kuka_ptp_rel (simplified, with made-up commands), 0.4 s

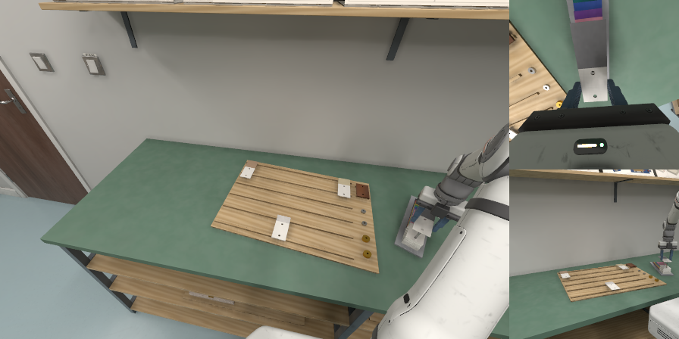R joints 32 33 98 0 49 -4, 533 -291 107, 0 0 -100, -47 -88 0, 49. Torso joints 507. Base. Camera 7 166 698, 75 15 -65, 19 -98 0

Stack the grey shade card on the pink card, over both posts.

PTP_REL {A1 0.01, A2 0.68, A3 0.22, A4 0.01, A5 -0.90, A6 -0.02}
GRIP(37.8)
